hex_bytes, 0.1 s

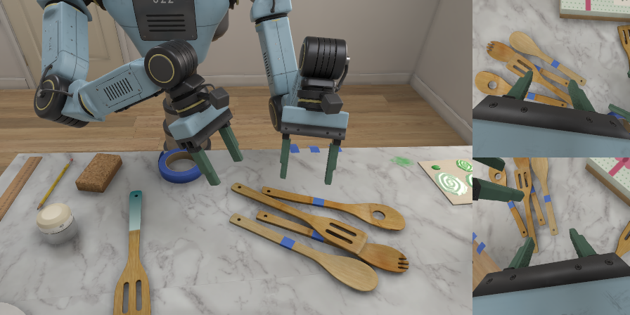R -21 401 472, 42 87 -26, -53 0 -85, 70. L 129 405 454, -9 88 -47, -98 0 20, 70. Camera 539, 0 63 78, 100 0 0

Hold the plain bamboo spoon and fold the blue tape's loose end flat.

7FF8018008008008005D18018018008008008005C2
